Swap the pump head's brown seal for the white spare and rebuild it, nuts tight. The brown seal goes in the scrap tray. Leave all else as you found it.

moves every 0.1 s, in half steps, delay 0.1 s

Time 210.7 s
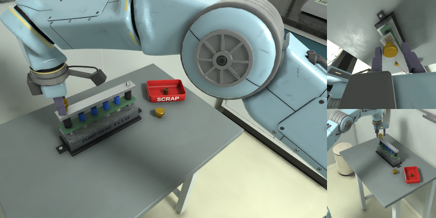C544 R453595344500600500447500585041e525528310

R511500512500396500500
R508502515500400500500
R503500514500402502500
R499500515500404502482
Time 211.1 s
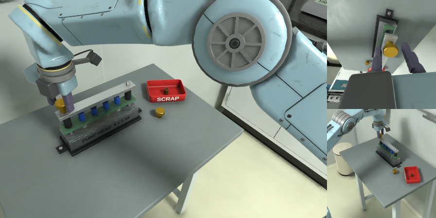C544 R454595347499600500403499525041e528528314

R497500513500410500500
R494500510500426498500
R497500505500452500500
R499500502500482500500
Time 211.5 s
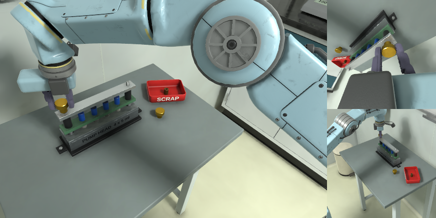C544 R454595349499600500404499471029e528531316

hold
R500500500500500500490
hold
hold
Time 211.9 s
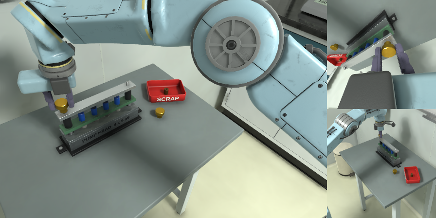C544 R454595349499600500405499469029e527532316

hold
hold
R499500496500528500500
R501500494500560500500
R500500490500582500500e492486477
